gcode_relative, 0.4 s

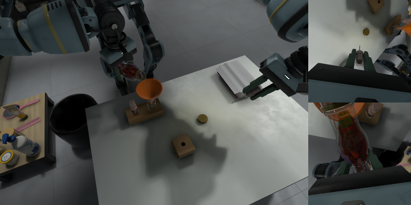R 397 -75 134, -2 -1 -100, 41 -91 0, 51. L 660 270 138, -23 -45 -86, -73 -51 46, 23. Base. Camera 862 -95 565, -56 14 -82, 35 93 -8

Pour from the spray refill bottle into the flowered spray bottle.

T1 G91 G1 X-2.8 Y-0.6 Z5.9 A-2.4 B4.6 C0.0 S48.5
T2 G91 G1 X0.0 Y0.0 Z0.0 A0.0 B0.0 C0.0 S12.9
